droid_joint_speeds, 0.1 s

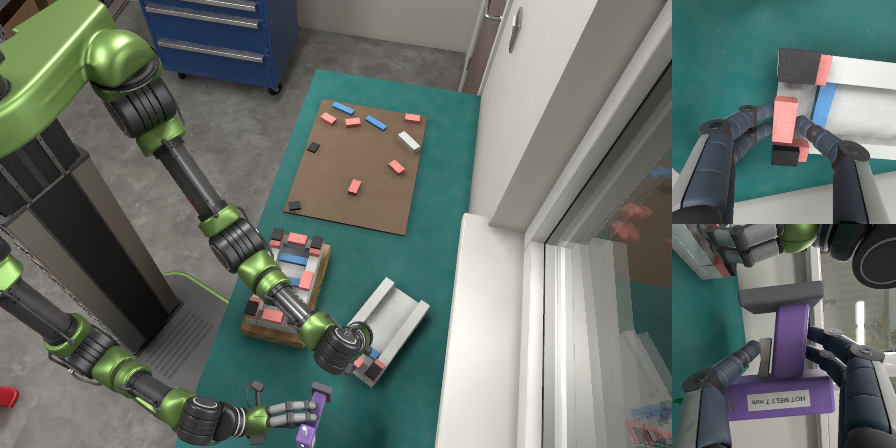R joints -3 12 96 29 -67 -37, 707 -53 158, 78 63 0, 0 0 100, 47, tips 0 -34 145, 12 32 147, -12 28 146. L joints -15 45 54 -40 -104 -88, 705 126 76, 0 0 -100, 8 100 0, 21, tips 0 19 145, 12 -18 147, -12 -19 147. Torso joints 577. Base. Camera 876 -231 1302, -29 46 -84, 84 54 1

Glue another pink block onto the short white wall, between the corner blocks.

[0.00, 0.00, -0.01, 0.00, 0.00, 0.00, 0.75, 0.000, 0.000, 0.000, 0.000, 0.000, 0.000, 0.000, 0.000, 0.000, 0.00, 0.00, -0.01, 0.00, 0.00, 0.00, 0.95, 0.000, 0.000, 0.000, 0.000, 0.000, 0.000, 0.000, 0.000, 0.000, 0.000, 0.000, 0.000, 0.00]
